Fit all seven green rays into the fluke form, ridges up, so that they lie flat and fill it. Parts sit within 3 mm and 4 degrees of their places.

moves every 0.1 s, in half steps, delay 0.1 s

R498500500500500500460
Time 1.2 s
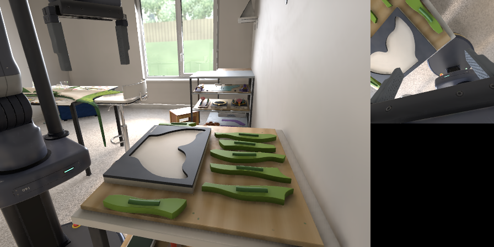C521 R460506353499600501438500421110e383447387

R503506506500498500460
R510514517500496500460
R522528532500494500460
R531540545500490500460
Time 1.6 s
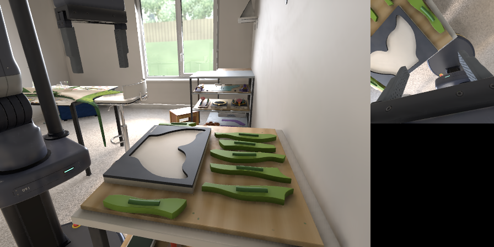C521 R462509355499600501440500420084e384447387

R540552556500486500460
R546560567500484498460
R550564573500484498460
R553566575500484498465
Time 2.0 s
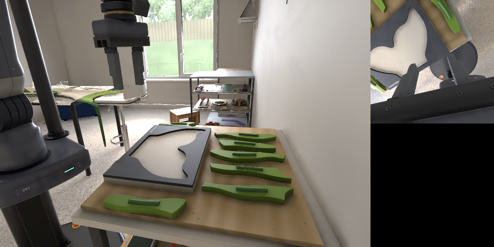C521 R471521368499600500448500415048e389448388

R553568575502484498500
R551566575502484498500
R546560567500484500500
R541552558500486500500
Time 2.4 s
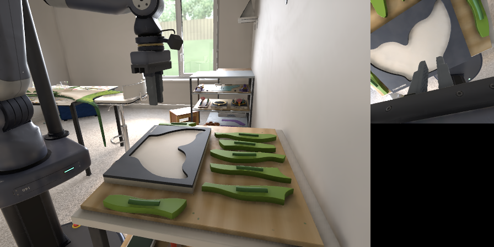C521 R482535384500600500459500409018e400451391

R531538543502490498500
R521526530502492498500
R510516519
R503506508
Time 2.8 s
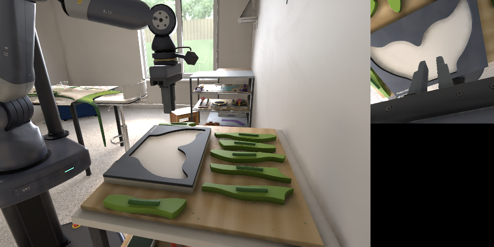C521 R489543393500600500466500406018e409455394

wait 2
R498498498
hold
R496496496
hold
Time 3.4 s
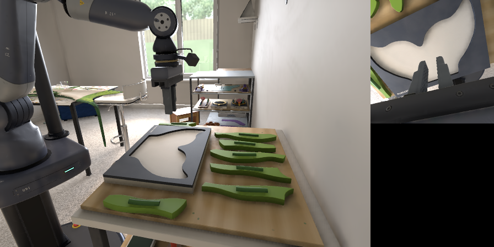C521 R489544394500600500466500406018e409455394

hold
hold
B500502505
B501507516
B503513532
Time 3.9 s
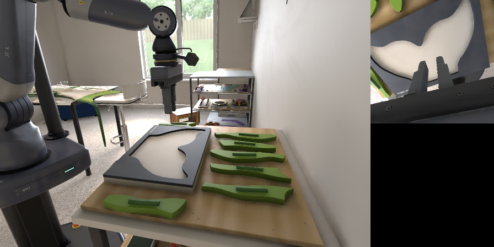C521 R489543394500600500466500406018e409455395

B504520547
B504525558
B504528566
B504529569
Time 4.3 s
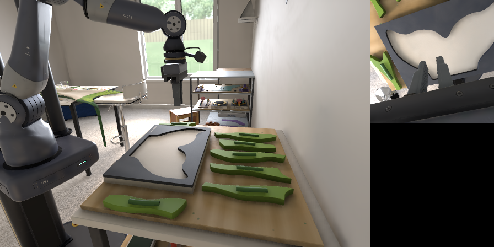C521 R495543417500600500479500402018e416455407

B504529570
B504526563
B503522554
B502517541
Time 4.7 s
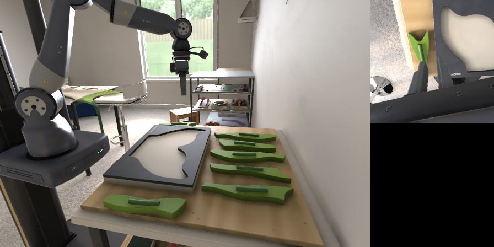C521 R498543454500600500499500400018e423455428

B502511527
hold
hold
hold
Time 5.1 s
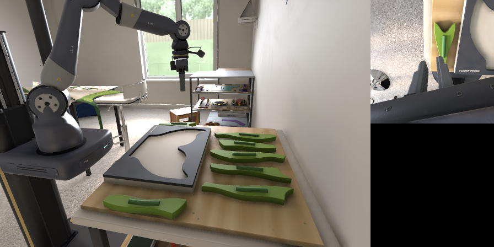C521 R497543470500600500507500400018e424455438

hold
R502500498
R513504487
R529512473500502500500
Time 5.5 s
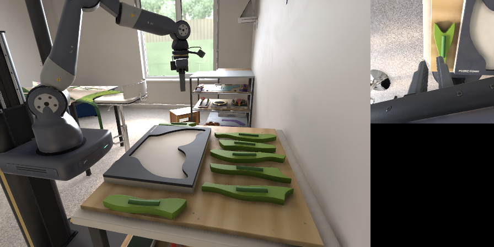C521 R497543469500600500507500400018e424455437

R547520456500506500500
R564528443500510500500
R573532433500516500500
R577536431500520500500
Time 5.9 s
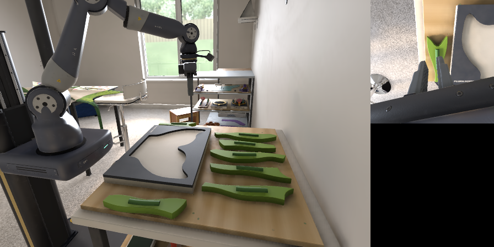C521 R507548461500600500503500400018e432459436

R581538431500524498500
R581538431500524498500
R577540431500524500500
R575542433500522500500
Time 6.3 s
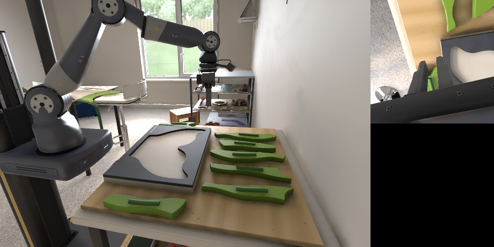C521 R525556446499600500486500401018e446469431

R572542438500522498500
R564538443500520498500
R547532456500516498500
R531522470500510498500
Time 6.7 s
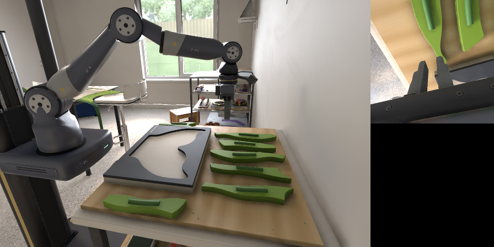C521 R540565433499600501471500404018e459484426

R515510486
hold
hold
hold
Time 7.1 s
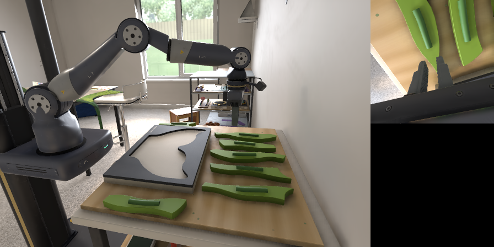C521 R545569429499600500466500406018e463489424

hold
hold
R496498502
hold
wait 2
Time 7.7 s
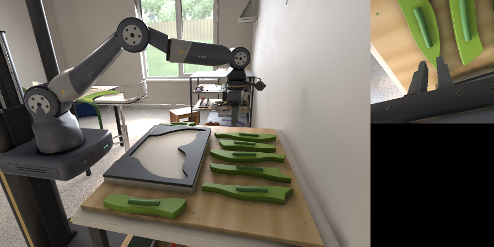C521 R545569429500600500466500406018e463489424

R511500493
R527506489
R536522484
R535532486
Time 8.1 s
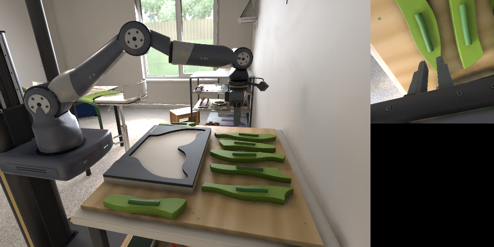C521 R548569428500600500466500406018e465493424

R521536490
R506532497
R500524498
R498516500
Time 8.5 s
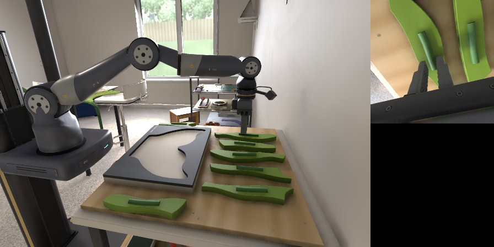C521 R553577426499600500466500406018e470503423

R498506498
hold
R498500498500500500482
hold
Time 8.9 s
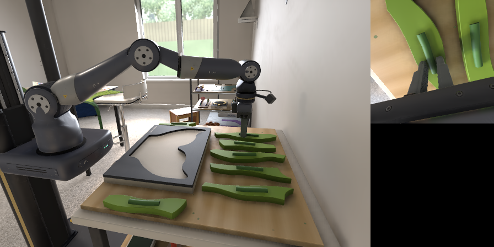C521 R553579426500600500467500406018e470503423

hold
hold
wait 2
R498480500
R496460498
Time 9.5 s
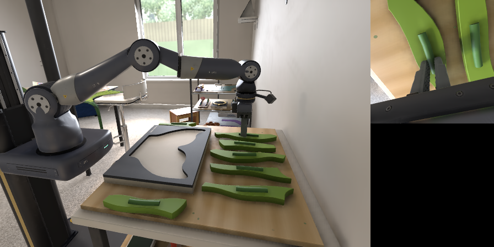C521 R553579426500600500467500406012e470504423

R483436490
R463428476
R437444459500504500500
R416470447500508500500
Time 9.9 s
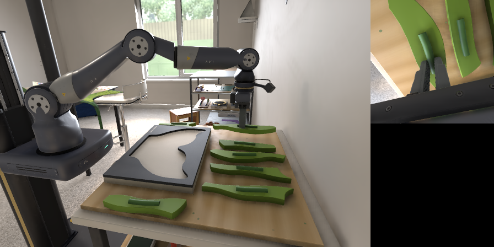C521 R549568424500600500467500406012e466494422

R405488442500512500500
R403496438498516500500
R403500438498516500500
R403500440500516500500
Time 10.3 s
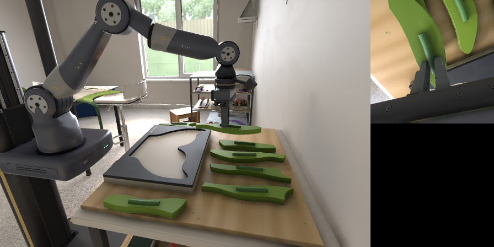C521 R530564412500600500458500409012e451474416

R403500438500518498500
R403500438498518498500
R403500440498516500500
R403500440498516500500
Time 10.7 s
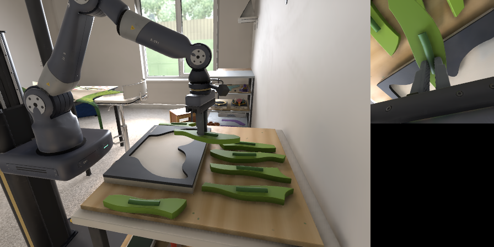C521 R510565399502600499447500415012e437462411

R405500440500518500500
R405500440500518500500
R411500444498516500500
R420500449498514498500
